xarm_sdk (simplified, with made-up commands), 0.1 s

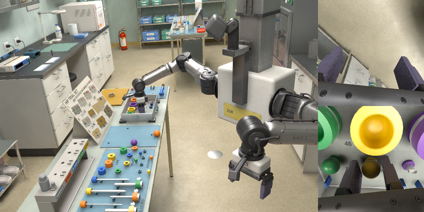R 161 -725 27, 0 0 -100, -49 -87 0, 38. L 525 358 264, 0 0 -100, 0 -100 0, 94. Base. Camera 1147 779 864, -55 -73 -42, -77 63 -8
right.set_servo_cartesian([160.9, -724.6, 26.8, -179.9, -0.1, -29.5])
right.set_gripper_position(346)
left.set_servo_cartesian([524.9, 358.3, 263.8, 180.0, 0.0, 0.0])
left.set_gripper_position(850)
base.move(0.0, 0.0, 0.0)

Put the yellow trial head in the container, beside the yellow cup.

right.set_servo_cartesian([160.9, -724.7, 29.3, -180.0, 0.0, -29.5])
right.set_gripper_position(409)
